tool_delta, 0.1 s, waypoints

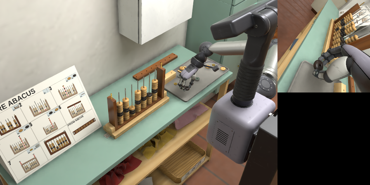R 228 1011 1178, 0 100 0, -88 0 -48, 22, tips 13 22 104, 20 57 105, 5 56 105, -9 35 51. Base. Camera 1086, 0 66 75, 100 0 0

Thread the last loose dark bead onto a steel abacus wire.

R503536450500500530485t501504498i500498499m500499499r500500500 B500500500
